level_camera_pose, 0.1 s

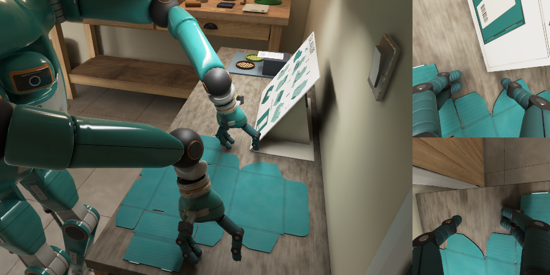R 31 551 390, 27 93 -26, -92 33 23, 70, tips 0 -44 146, 12 43 147, -12 42 146. L 121 554 772, 36 92 13, 81 -25 -53, 70, tips 0 44 144, 12 -43 145, -12 -42 145. Base. Camera 1383, 1 57 82, 100 -2 0
R508638348527593474408533523070t500500500i500500500m500500500 L530639443536592513581475447070t500500500i500500500m500500500 B500500500

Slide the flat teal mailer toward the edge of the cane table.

R507638347527593474408533523070m500501500 L530639443537592513581475447070t500500501
